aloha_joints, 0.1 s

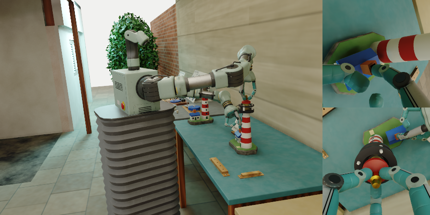R joints 96 31 -77 72 -140 135 156, 588 -220 321, 0 1 -100, 96 28 0, 15, tips 0 -16 146, 13 6 146, -14 7 147. L joints 73 -1 -83 35 -78 71 -96, 618 -130 120, -6 -75 -66, -5 -66 75, 9, tips 0 0 147, 16 -10 108, -16 -9 109. Torso joints 412. Base. Camera -413 -1356 643, 38 89 -23, 91 -41 -7
[1.272, -0.011, -1.442, 0.608, -1.356, 1.233, -1.671, 0.07, 0.000, 0.000, 0.147, 0.016, -0.010, 0.108, -0.016, -0.009, 0.109, 1.679, 0.537, -1.346, 1.263, -2.446, 2.361, 2.717, 0.10, 0.000, -0.016, 0.146, 0.013, 0.006, 0.146, -0.014, 0.007, 0.147, 0.412, 0.000, 0.000, 0.000]

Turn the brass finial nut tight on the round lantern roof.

[1.263, -0.024, -1.450, 0.582, -1.362, 1.234, -1.683, 0.10, 0.000, -0.008, 0.142, 0.016, -0.010, 0.108, -0.016, -0.009, 0.109, 1.679, 0.535, -1.348, 1.256, -2.446, 2.360, 2.712, 0.14, 0.000, -0.017, 0.146, 0.016, 0.008, 0.146, -0.016, 0.009, 0.147, 0.412, 0.000, 0.000, 0.000]
